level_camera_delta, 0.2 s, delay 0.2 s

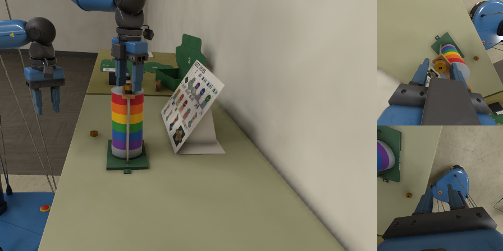R -391 351 878, 0 100 0, -75 0 -66, 38. L -145 245 852, 0 100 0, -78 0 63, 54. Base. Camera 513, 4 38 92, 100 -9 0

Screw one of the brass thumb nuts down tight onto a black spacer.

R500500500 L500500500500403500500 B500500500
